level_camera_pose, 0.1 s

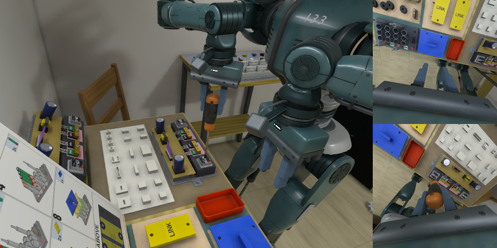R 84 312 542, 1 100 0, -93 0 36, 32. L 178 318 328, 0 100 0, -35 0 94, 34. Base. Camera 534, 4 56 83, 100 -6 0
R521578385501600500407500536032 L544580332500600500465500594034 B500500500

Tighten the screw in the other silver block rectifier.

R521578385500600500400500492020 L545580332
